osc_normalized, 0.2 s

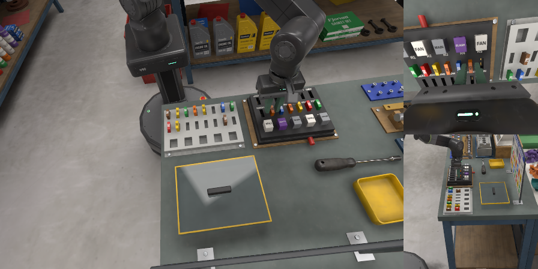R 571 328 59, 0 0 -100, -12 -99 0, 19. Base. Camera 926 81 588, -52 3 -86, 21 97 -9

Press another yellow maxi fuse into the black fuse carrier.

[-0.014, -0.104, 0.097, 0.000, 0.000, 0.000, 0.66, 0.000, 0.000, 0.000]
